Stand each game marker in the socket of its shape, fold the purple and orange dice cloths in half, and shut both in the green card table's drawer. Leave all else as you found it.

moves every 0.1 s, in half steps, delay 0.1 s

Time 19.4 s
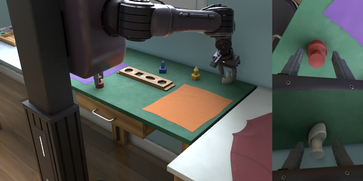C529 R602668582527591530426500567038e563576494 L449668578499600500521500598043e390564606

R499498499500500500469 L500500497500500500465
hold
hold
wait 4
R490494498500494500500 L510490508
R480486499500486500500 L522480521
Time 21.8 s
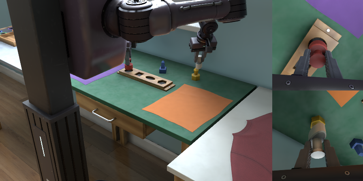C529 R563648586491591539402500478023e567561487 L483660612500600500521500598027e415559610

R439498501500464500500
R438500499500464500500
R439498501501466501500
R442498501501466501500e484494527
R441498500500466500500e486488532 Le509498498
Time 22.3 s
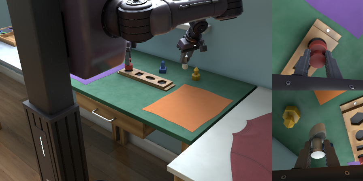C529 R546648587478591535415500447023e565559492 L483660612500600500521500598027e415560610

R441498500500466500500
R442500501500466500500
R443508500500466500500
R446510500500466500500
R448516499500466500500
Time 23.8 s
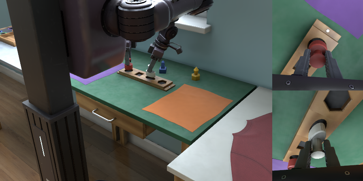C529 R508660588460591507485500401023e547561515 L483660612500600500521500598027e416559610

hold
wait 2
R502498496
L502498496
R502498496
hold
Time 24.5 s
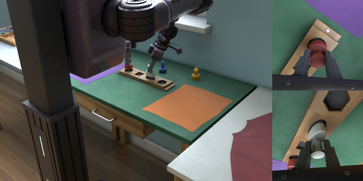C529 R508660588460591506485500401023e547561515 L483660612500600500521500598027e416559610

hold
hold
R500502497 L497502497
R500508497 L497508497
R499516496 L499518499
R499520496 L500522497
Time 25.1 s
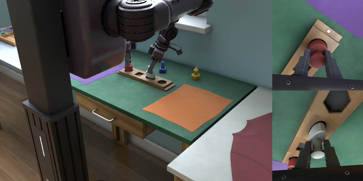C529 R508662588460591506485500401023e547563515 L482663612500600500521500598027e416560610

R500518497 L500518497
R503514497 L500514497
R503506497
hold
hold
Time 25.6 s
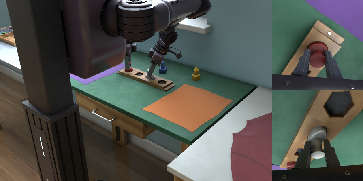C529 R508665588459591506485500401023e546565516 L482665612500600500521500598027e417562610

R503498497499500499524 L500502497500500500524
hold
hold
R500498497501500499500
hold
hold
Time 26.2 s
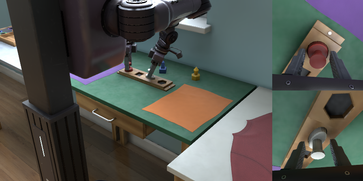C529 R508665588460591506485500401047e546565516 L483666612500600500521500598051e417562610

L499496499
hold
hold
hold
R506494497500506500500
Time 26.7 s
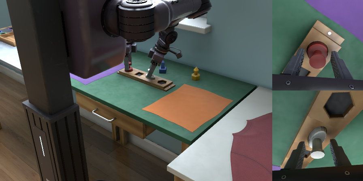C529 R508665588460592506485500401047e546565516 L482666612500600500521500598051e417562610

R514486498499514499500e507490496
R524478500497522497500
R530472500496530498500
R534470499496534498500
R537470499497534497500 L500496497
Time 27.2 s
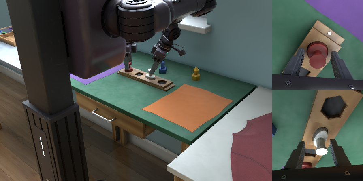C529 R515660588464592512462498407047e551562511 L482666612500600500521500598051e417562610

R534470499497534497500 L511486498500498500500
R533472500497532497508 L524472500500496500500
R537480499495532497500 L541456501500492500500
R541486501495534497500 L558448502500488500504
R545494500496534496500 L575456503500486500500e573484488
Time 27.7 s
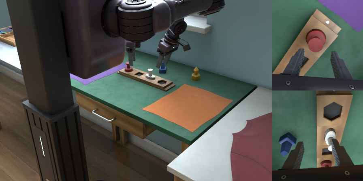C529 R525653589472594519435496425055e556560506 L491657612500600500515500599051e423559609

R547498498497534497500 L583472503500486500500
R547500498496534498500 L589486503500486500500
R545500500496534498500 L592496504500486500500
R545498500496534496500e501500499 L592498504501486499500
R547498498496534496500e503498500 L586498503503488500500
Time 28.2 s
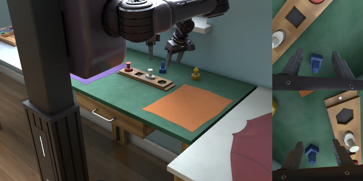C529 R539654589482596523413495450055e558561503 L517654614500600499501501600055e447560602

R547498498496534496500 L564498502501490499500
R545500497496534496500 L543498499501494499500
R543498499497534497500 L520498501
R543498499497532497500
R544498498495532497500
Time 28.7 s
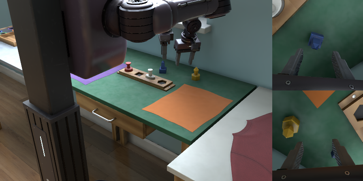C529 R553654589493597524401497484055e559562501 L527654614500600500496500600055e459562594

R544500498495534497500
R543500499497534497500
R541498498497532497500
R533498498497526497500
R521498497497516497500
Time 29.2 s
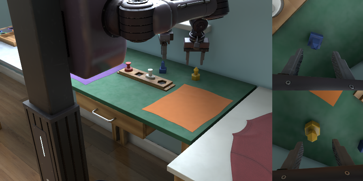C529 R564654589501598521401499511055e558563503 L527654614500600500496500600055e459561595

R510498496499508499500
hold
hold
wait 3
R497498500 L494500500
hold
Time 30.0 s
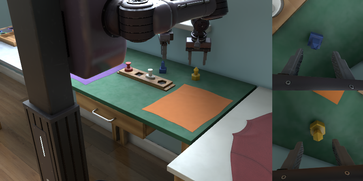C529 R565654589503598520401500515055e558563504 L527654615500600500496500600055e459562595

R496498498
hold
hold
R500516500 L496514493500508500500
R500536503 L495532491500520500500
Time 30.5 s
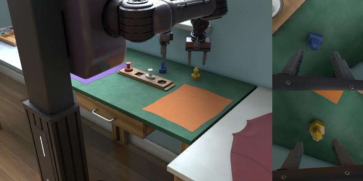C529 R565654589503598521401500515055e557564504 L527654615500600500497500600055e459562595

R498550504e480526523 L495546491500526500500
R500552506 L496550493500526500500
R498542504 L496542493500518500500
R497524503 L496528496
R499508501 L497514497
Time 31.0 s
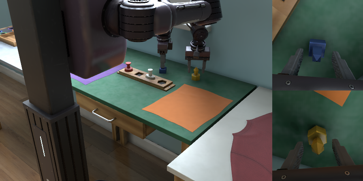C529 R565667591503598520401500515055e553570508 L527666613500600500517500599055e460568593

R499502499
hold
R499498496500498500460 L497498497500500500460
R499498496500498500460 L496498498500500500460
R499498499500500500460 L495498497500500500460
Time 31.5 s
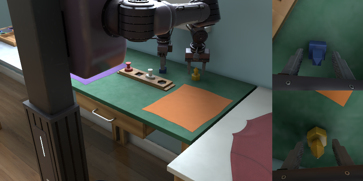C529 R565668592502598520401500514055e553571508 L527668613500600500517500599055e461568593

L497498497500500500460
R497498497500500500460 L497498497500500500461
hold
hold
hold
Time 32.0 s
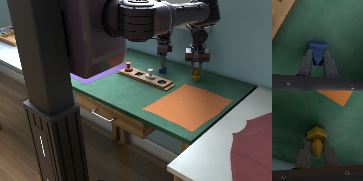C529 R565668592502598520401499514021e553571508 L527668613500600500517500599018e461568593

hold
hold
R481484490500502497500 L486488494500508500500
R461470484 L474476489500516500500
R438462475500502500500 L456462481500524500500e460462530
R417462467499504501500e515482481 L441460473500532500500
